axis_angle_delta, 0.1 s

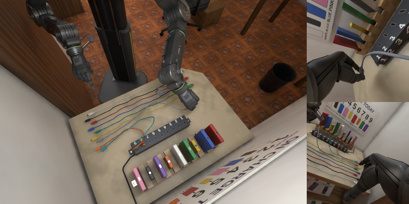R 407 81 142, 18 24 -96, 88 39 26, 60, tips 13 -11 103, 13 88 104, 5 36 63, -9 33 56, -18 33 50. L 440 531 82, -22 36 -91, -76 -64 -7, 3, tips 14 -29 106, 13 -53 107, 6 -38 53, -8 -36 47, -19 -35 42. Base. Camera 763 405 759, -42 -6 -90, -16 99 1

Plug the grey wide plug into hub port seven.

right position: 0.0 0.0 0.0; gripper: 6.0; thumb: 0.0 0.0 0.0; index: 0.0 0.1 0.0; middle: 0.1 0.0 0.0; ring: 0.0 0.0 0.0; little: 0.0 0.0 0.0
left position: -2.8 0.7 -1.8; rotation: 0.74 0.66 -0.09 11.7; gripper: 0.0; thumb: 0.1 -1.3 -0.4; index: 0.2 1.3 -0.4; middle: 0.0 0.0 0.1; ring: 0.0 0.0 0.0; little: 0.0 0.0 0.1
base: 0.0 0.0 0.0
